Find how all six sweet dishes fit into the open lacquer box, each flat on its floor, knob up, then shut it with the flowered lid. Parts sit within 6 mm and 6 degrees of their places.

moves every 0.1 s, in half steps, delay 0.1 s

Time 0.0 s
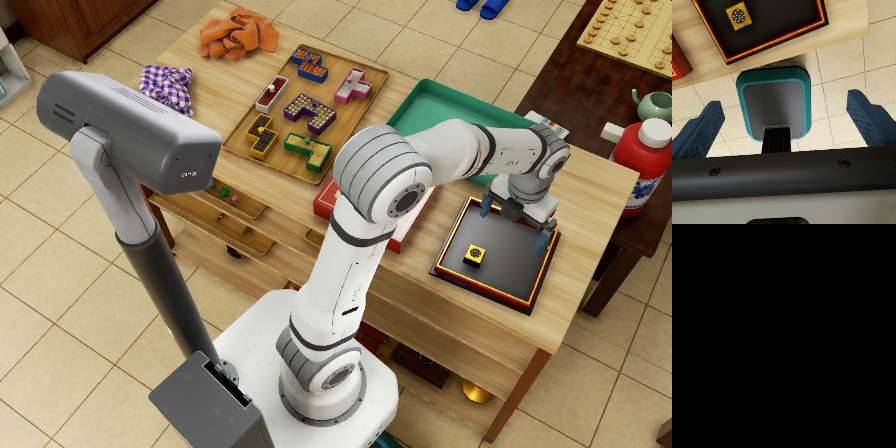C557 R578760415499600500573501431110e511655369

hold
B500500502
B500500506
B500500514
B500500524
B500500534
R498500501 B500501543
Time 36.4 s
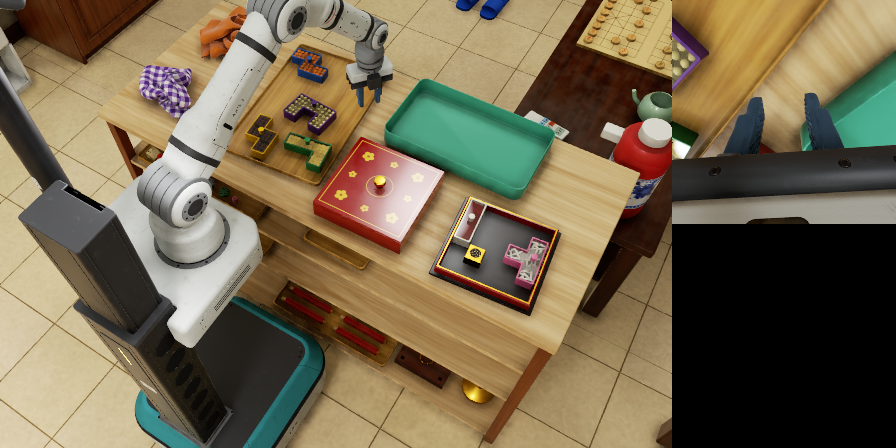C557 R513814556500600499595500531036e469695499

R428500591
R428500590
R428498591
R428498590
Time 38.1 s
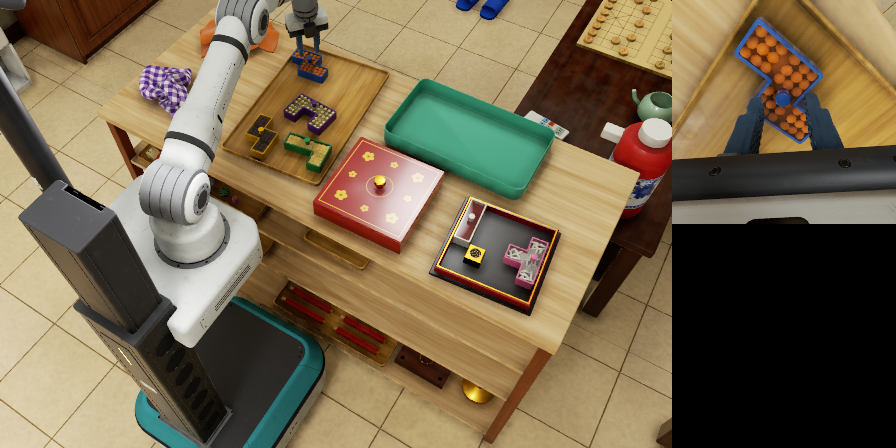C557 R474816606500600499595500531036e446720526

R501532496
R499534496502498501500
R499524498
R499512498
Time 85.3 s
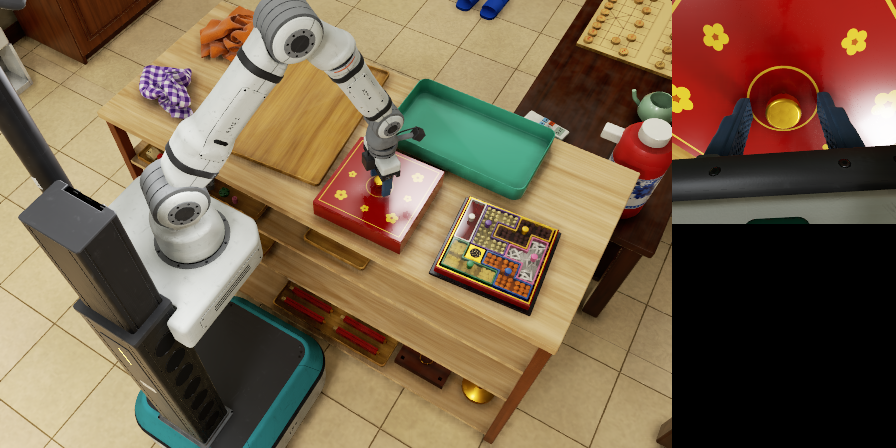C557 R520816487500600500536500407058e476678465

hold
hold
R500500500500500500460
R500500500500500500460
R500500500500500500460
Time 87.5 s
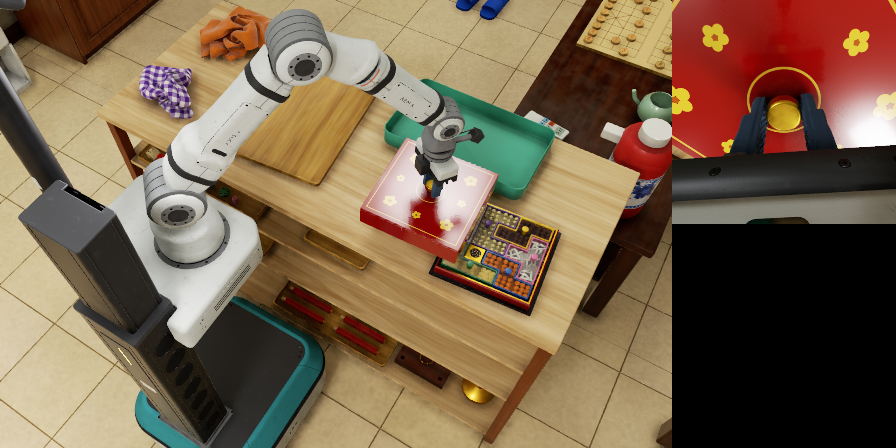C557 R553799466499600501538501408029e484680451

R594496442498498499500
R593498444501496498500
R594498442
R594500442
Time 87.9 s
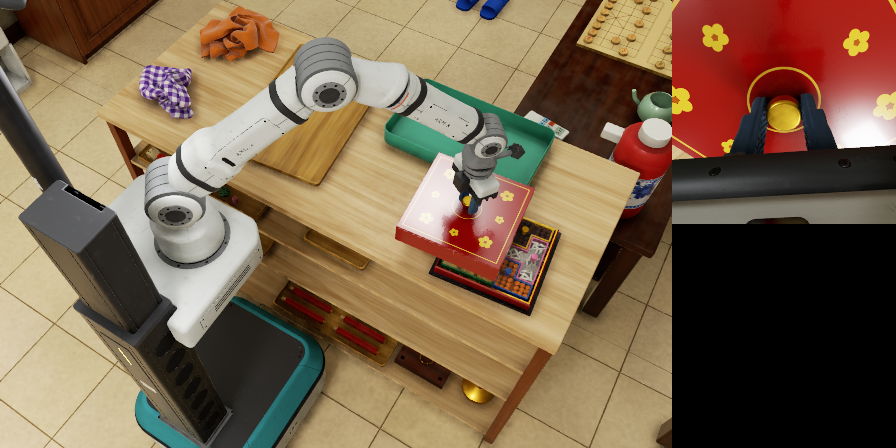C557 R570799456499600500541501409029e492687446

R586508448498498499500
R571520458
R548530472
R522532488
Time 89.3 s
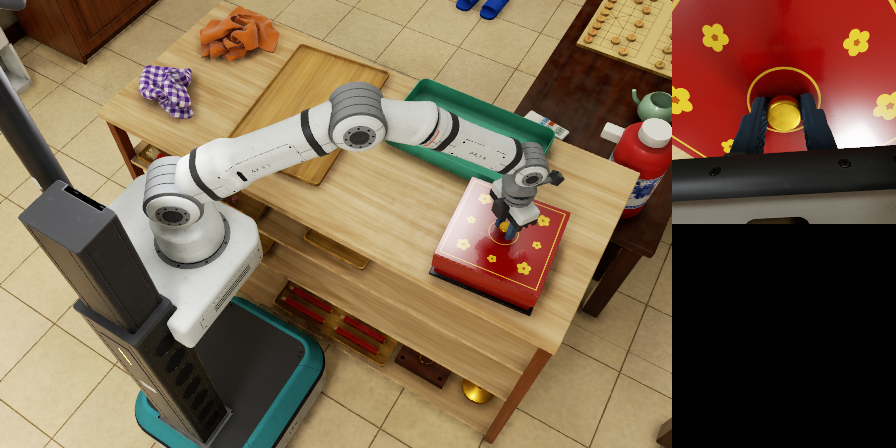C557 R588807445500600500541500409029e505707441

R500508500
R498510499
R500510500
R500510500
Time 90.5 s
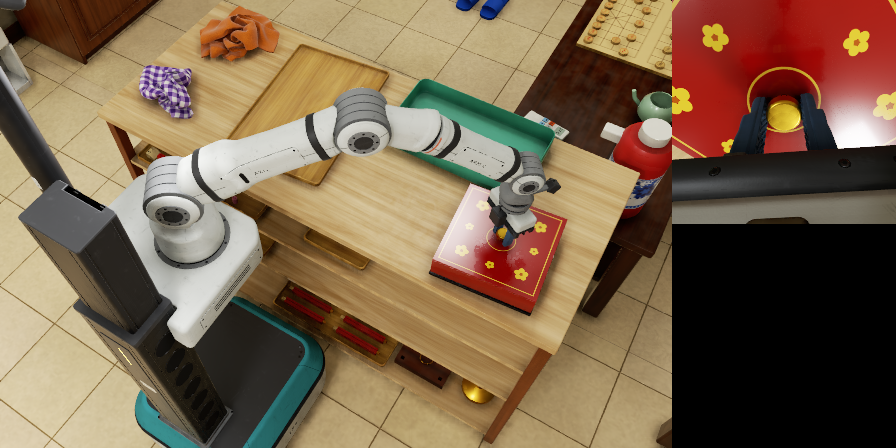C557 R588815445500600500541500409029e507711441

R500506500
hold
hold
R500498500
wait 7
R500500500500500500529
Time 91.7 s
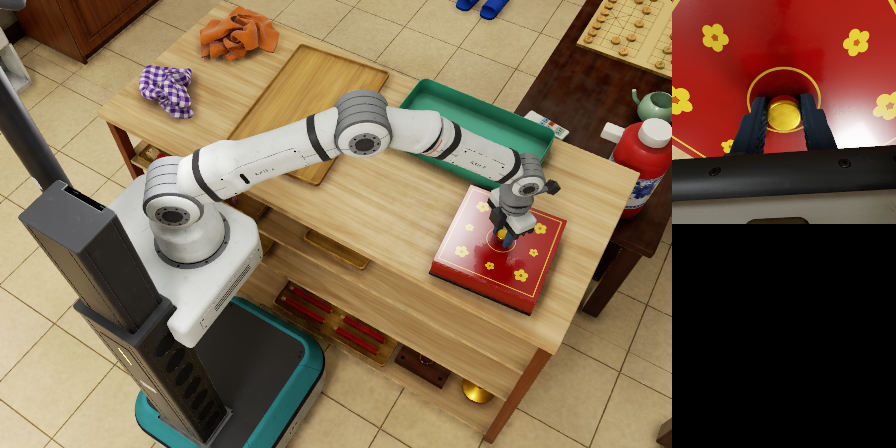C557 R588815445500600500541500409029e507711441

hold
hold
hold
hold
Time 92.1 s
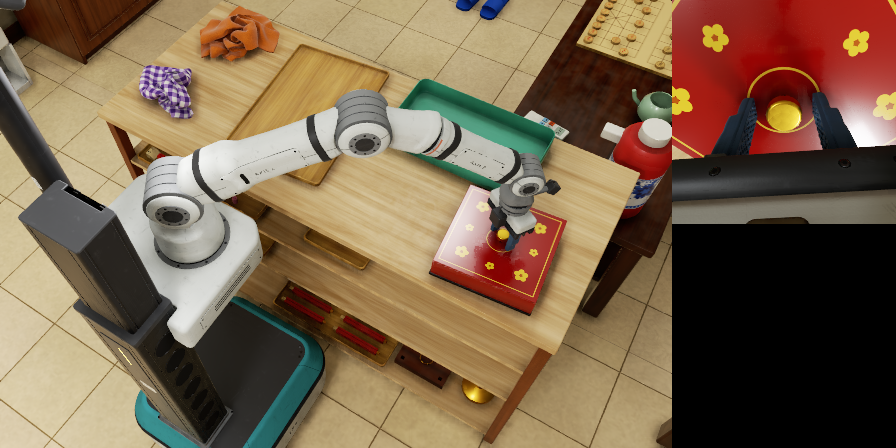C557 R589815445500600500541500409054e507711441

hold
R500496500
R498478499
R496454499
R488428499
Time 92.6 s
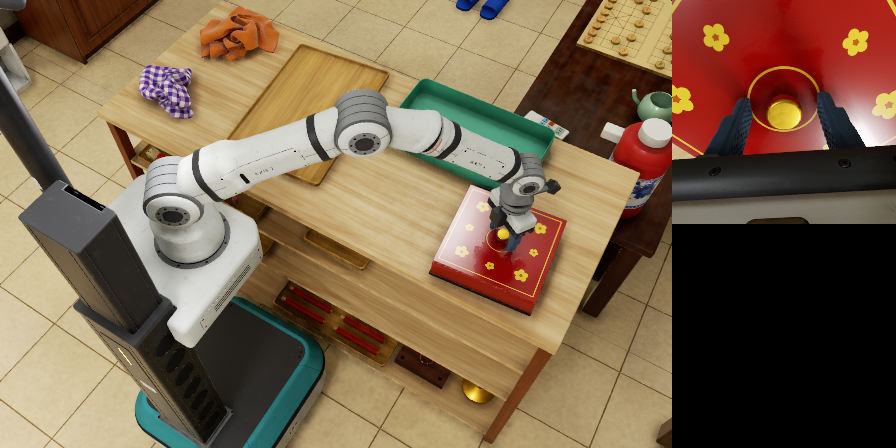C557 R588812445500600500541500409058e506708441

R480410498
R463408498
R451418496
R449436496500498500500
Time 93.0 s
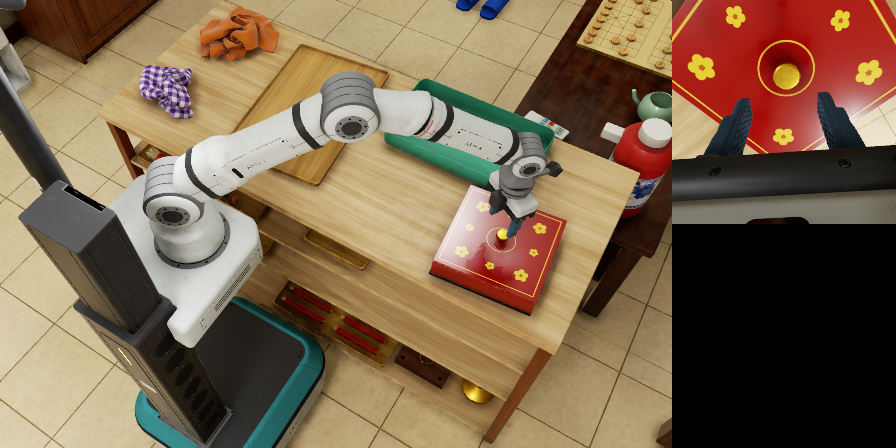C557 R583795445500600500541500409058e497694440

R457452496
R475474499500500500500
hold
R500500500
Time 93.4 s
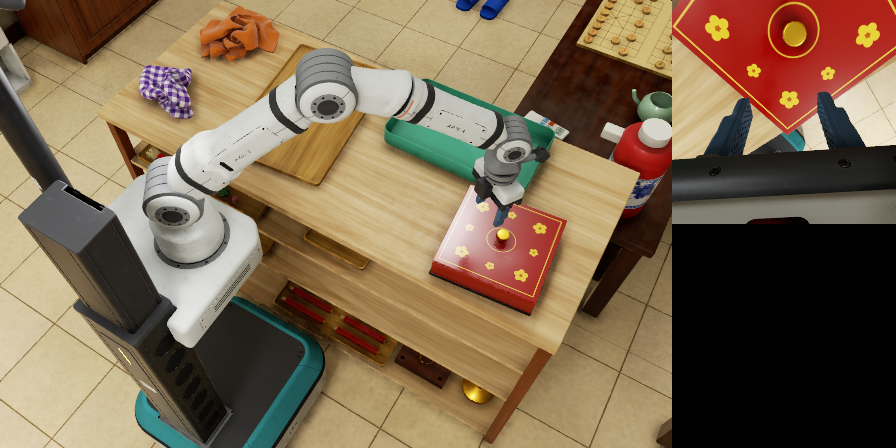C557 R576787445501600500542500409058e492687440

hold
hold
hold
hold
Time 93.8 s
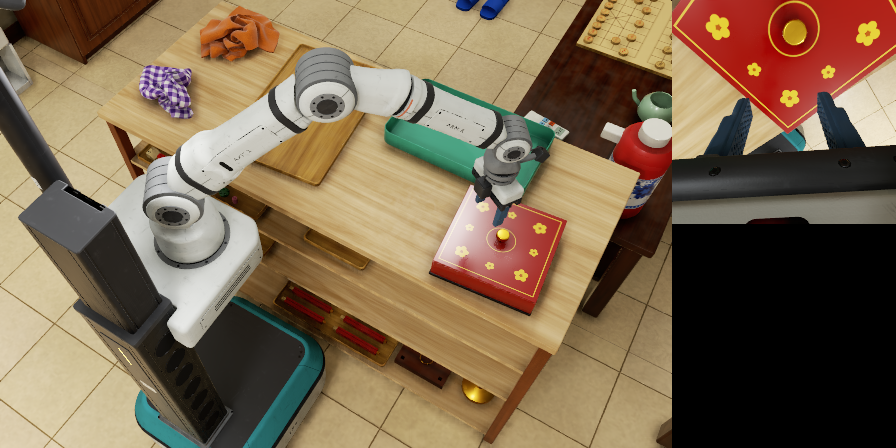C557 R576787444500600500542500409058e492687440

hold
hold
hold
hold
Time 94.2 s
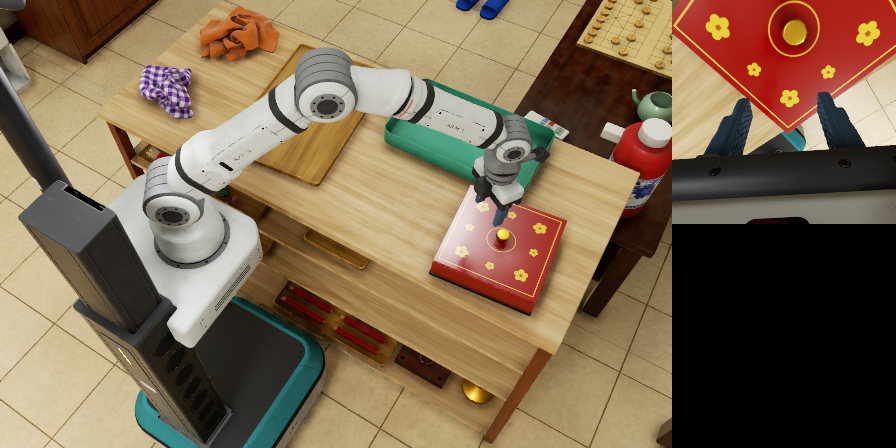C557 R576787444500600500542500409058e492687440

hold
hold
hold
hold
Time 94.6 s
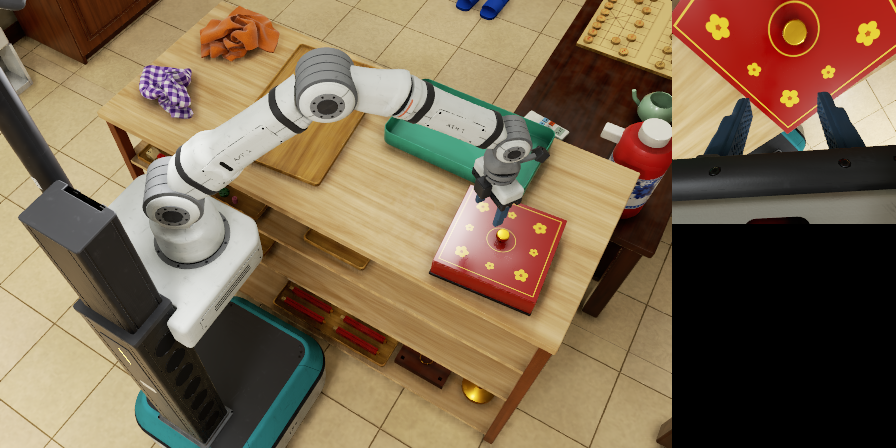C557 R576787444500600500542500409058e492687440

done
